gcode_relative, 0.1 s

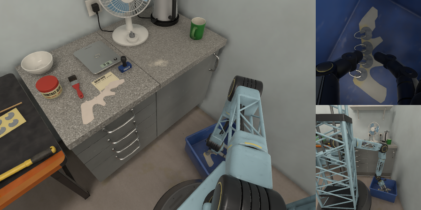R 322 -523 75, 8 -44 -89, -99 -17 -1, 21, tips 0 -23 176, 30 125 157, 0 21 178, -30 125 157. Camera 141 196 1406, 45 -39 -80, -67 -75 0

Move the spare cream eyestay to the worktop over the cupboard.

G91 G1 X-0.1 Y-0.1 Z20.2 A0.0 B0.0 C0.0 S21.6
